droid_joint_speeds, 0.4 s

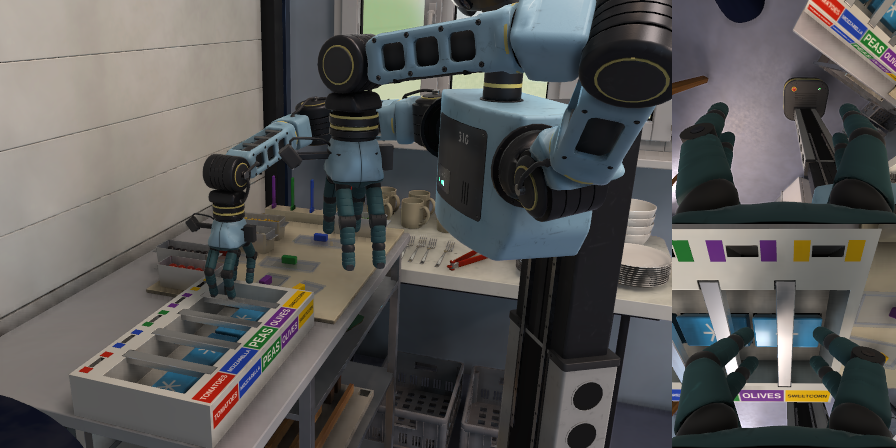R joints 84 46 -96 97 -95 80 -9, 489 -196 109, 0 1 -100, -49 -87 -1, 61, tips 18 -39 131, 19 38 131, -19 38 131, -19 -38 131. L joints -10 130 33 126 -47 80 -42, 347 221 338, 0 0 -100, 0 -100 0, 112, tips 19 66 131, 19 -66 131, -19 -66 131, -19 66 131. Torso joints 782. Base. Camera 521 981 619, -19 -93 -32, -98 19 1

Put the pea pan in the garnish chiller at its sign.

[-0.01, 0.87, -0.05, 0.59, -0.08, -0.04, -0.25, 0.42, 0.000, -0.002, 0.000, 0.000, 0.000, 0.000, 0.000, 0.000, 0.000, 0.000, 0.000, 0.000, 0.00, 0.00, 0.00, 0.00, 0.00, 0.00, 0.00, 0.00, 0.000, 0.000, 0.000, 0.000, 0.000, 0.000, 0.000, 0.000, 0.000, 0.000, 0.000, 0.000, 0.000, 0.000, 0.000, 0.000]
